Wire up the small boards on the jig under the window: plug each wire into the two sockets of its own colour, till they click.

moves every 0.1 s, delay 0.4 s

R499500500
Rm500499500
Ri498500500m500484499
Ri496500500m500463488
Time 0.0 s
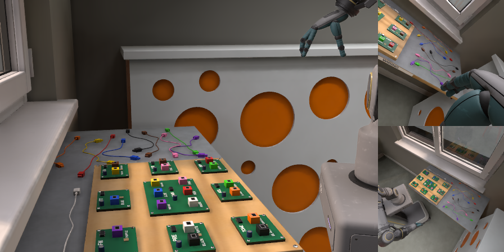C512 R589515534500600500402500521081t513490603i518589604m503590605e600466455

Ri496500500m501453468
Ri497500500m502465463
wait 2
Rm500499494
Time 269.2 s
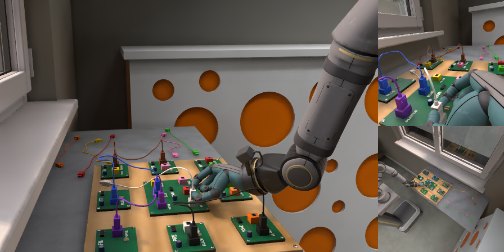C512 R502574432420559490478486597004t519527590i516549592m506538553e571484383

R512486502
R516481502t498501500i499502499m500499504
R517480502t497501500m500498506
R515481502m500498506
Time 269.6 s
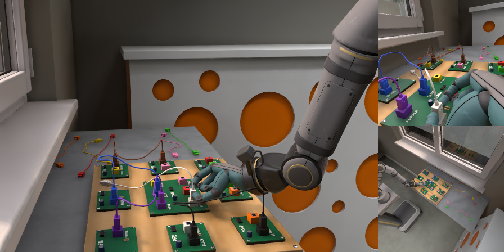C512 R502574432420559490478486596009t519524590i515552592m506538553e571484383

R511487502t498500500m500500505
Rm500500504
hold
hold
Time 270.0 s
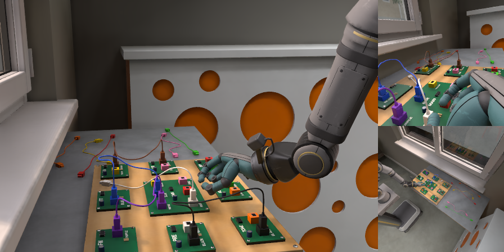C512 R506569432420559490478486596008t517525590i515554591m506536557e575479384

hold
R500491500t499497500i500502500
R500481500
R499466500
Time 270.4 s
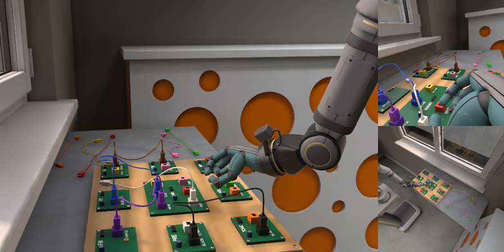C512 R509566433420559490478486596008t515525590i515554591m506536562e579476385

R499456501
R499454500
R500458500
R500467500
R500476500
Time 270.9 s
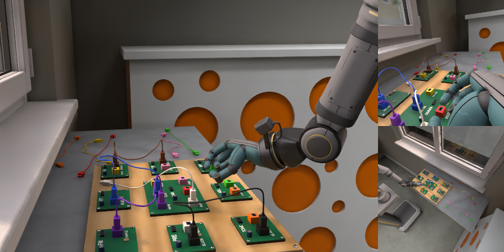C512 R509562433420559490478486596011t514522590i515556591m506536562e583473386

R500485500
hold
hold
hold
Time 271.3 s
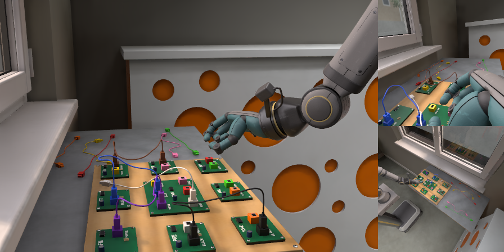C512 R509549433420559490478486596012t514522590i515556591m506536562e595466389

hold
B500499500
B497492500
B492478500
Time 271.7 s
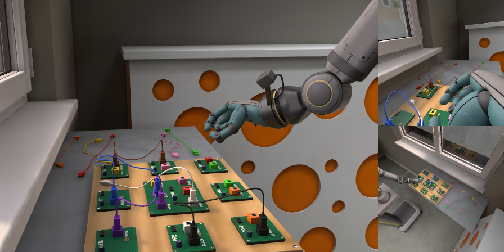C512 R509545433420559490478486596012t514522590i515556591m506536562e599464390

R500500502499499500500 B487461500
B483449499
B481445499
R500500501500500500500 B482447500
B485456500
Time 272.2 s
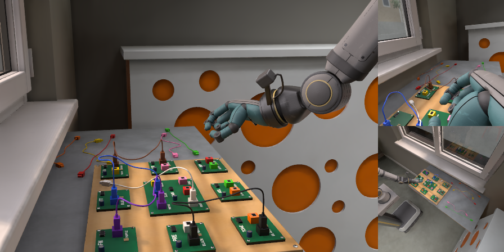C512 R509545435420559490478486596012t514522590i515556591m506536562e600464394

B489469500
B495486500
hold
hold
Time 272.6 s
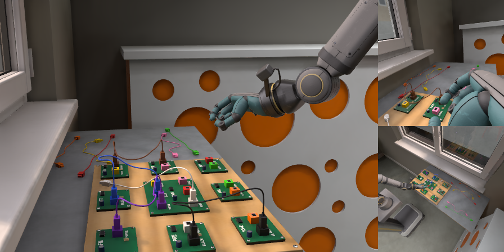C512 R512545458420559489477487596012t514522590i515556591m506536562e603464415

hold
hold
hold
hold
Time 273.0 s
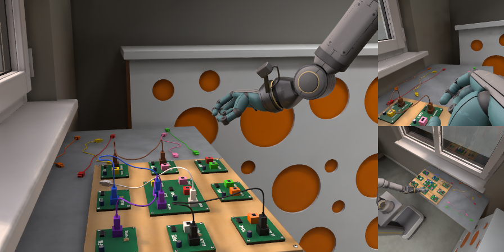C512 R514545466420559489477486596012t514522590i515556591m506536562e604464424

R491500499
R482500498502499500500
R474500497507495499500
R470500496513490498500
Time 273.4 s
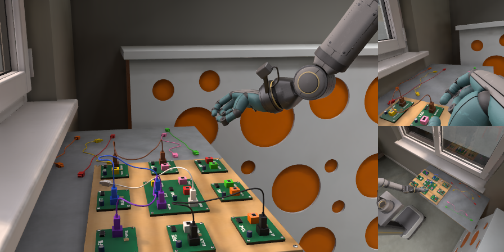C512 R513545466420559490477486596012t514522590i515556591m506536562e604464424

R471499496517486498500
R474499496520484497500
R477499496520484497500
R479500497521484497500
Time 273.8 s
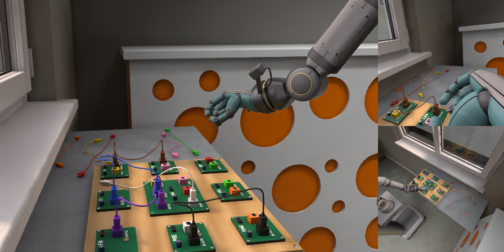C512 R509545465420560490475483595012t514522590i515556591m506536562e601465422

R479499497521483498500
R479500497521483498500
R479500497521483498500
R479500497521483497500
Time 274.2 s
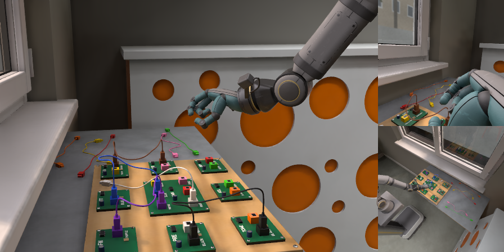C512 R501545464424564490460466585012t514522590i515556591m506536562e595468421

R480499497521483497500
R480499497521483497500
R480499497521484497500
R479499497521484498500
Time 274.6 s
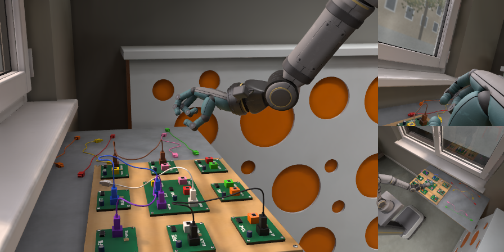C512 R495545463427568491446450568012t514522590i515556591m506536562e589471420

R479500497521484498500
R479500497521483498500
R480499497521483497500e485514499
R480499496521483497500e486514499
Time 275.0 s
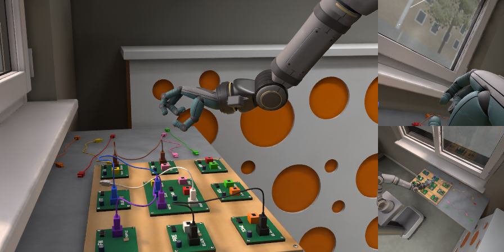C512 R489545462431572495434440545012t514522590i515556591m506536562e585474421

R480499496522483497500
R480500496522483497500
R479500497521483498500
R480500497521484498500
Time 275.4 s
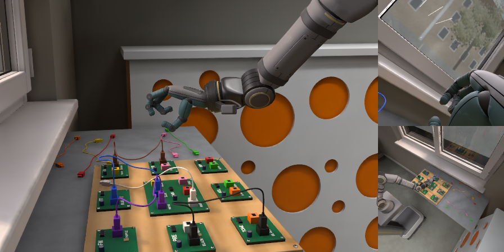C512 R483545461433574499427434519012t514522590i515556591m506536562e581478421

R480500497521484498500
R480499496521484497500
R480500497521483497500
R480500497521483497500
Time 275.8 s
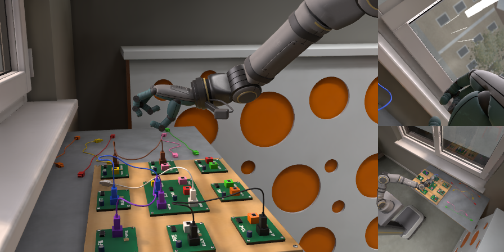C512 R477545460435576504424435491012t514522590i515556591m506536562e577482421

R480502497521483497500
R481504497521484497500
R482507496521484498500
R485511497521483498500
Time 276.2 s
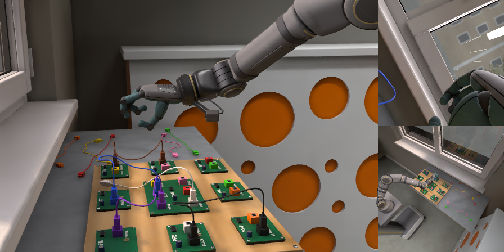C512 R471545459436576510426443464012t514522590i515556591m506536562e573487422

R489514498521483498500
R492517498521483497500
R495519498521483497500
R498520499521484497500
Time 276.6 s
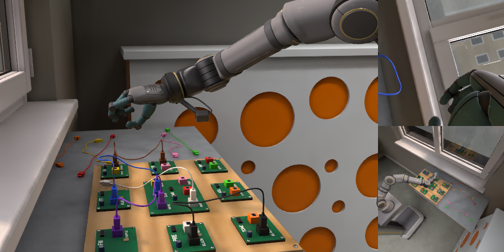C512 R465546459436575516433455441012t514522590i515556591m506536562e569492424

R500521500522484497500
R500522500521484498500
R500527500520484498500
R500533500517486498500
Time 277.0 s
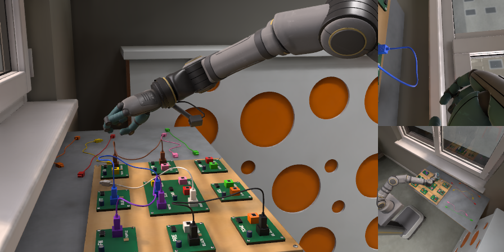C512 R462551458435573521444472422012t514522590i515556591m506536562e566498426

R501537500512490498500
R501536500
R500530500
R500523500
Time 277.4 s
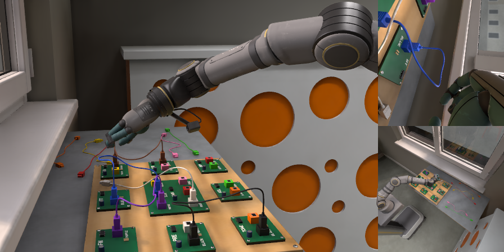C512 R462558458433569525458492410012t514522590i515556591m506536562e564503427

R500515500e498510498
hold
hold
hold
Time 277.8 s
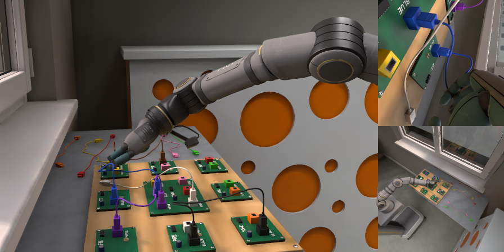C512 R462569458432568526464500407012t514522590i515556591m506536562e562508428

hold
hold
R496504502
R491509504
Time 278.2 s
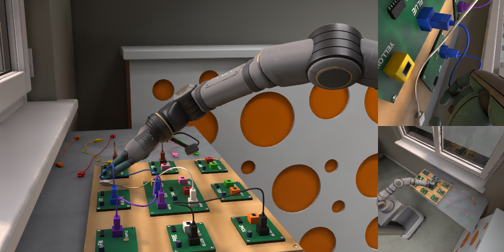C512 R462572458432568526464500407012t514522590i515556591m506536562e561511428

R488514506
R487516507
R489514506
R491511505
R493509503
R495508503
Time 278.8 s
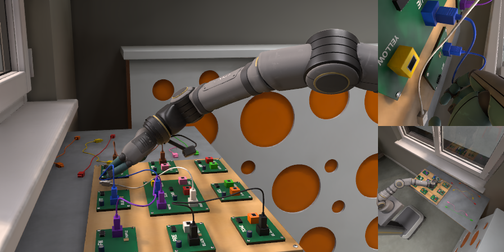C512 R460574459432568526464500407012t514522590i515556591m506536562e560514430

R496506501
hold
hold
R500501500501500500500t500500501
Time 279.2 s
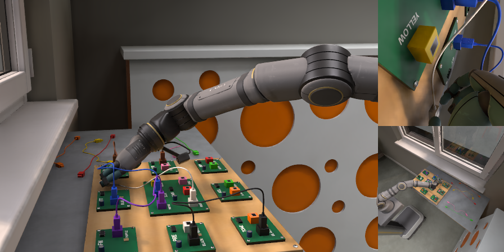C512 R457578461432568526464500407012t514522590i515556591m506536562e560520434

Ri499501501
hold
hold
Rt501503500i500498500
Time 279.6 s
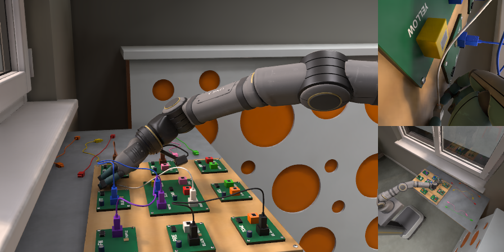C512 R456579461432568526464500407012t514522590i515556591m506536562e560522436

Rt501505500i501495500
hold
R500501501i501495500
Ri500495500
Rt500502500i500495500
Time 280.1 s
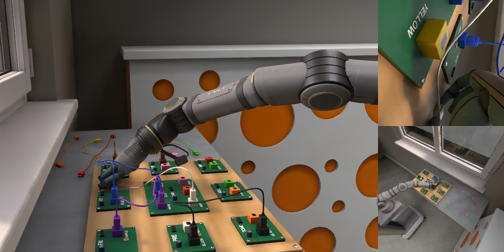C512 R456579461432568527464500407010t514523590i514556592m506536562e560522435

Ri500497500
Rt500500499i500498499
Rt501504497i501495496m500500498
Rt501507496i502492495m500500497
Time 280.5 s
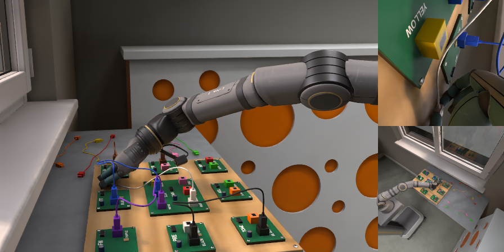C512 R456579461432568526464500407004t514527590i515551592m506536562e560522435

hold
Rt501508497i501491497m500500497
hold
Rm500500497
